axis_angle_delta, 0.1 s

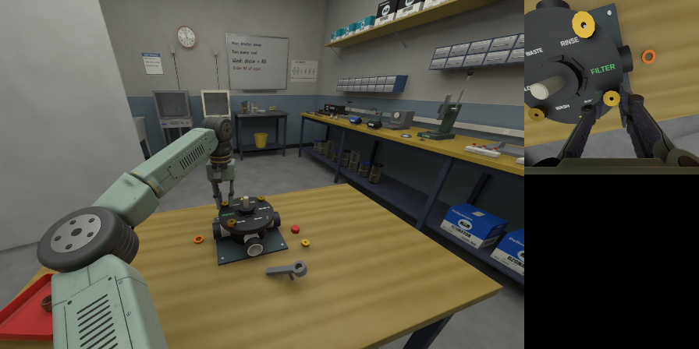R 766 -174 116, 0 0 -100, 43 90 0, 24. Base. Camera 238 -43 467, 80 -42 -43, -46 -89 0

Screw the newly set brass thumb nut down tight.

position: 0.0 0.0 0.0; rotation: 0.00 0.00 1.00 1.6; gripper: 1.9
base: 0.0 0.0 0.0
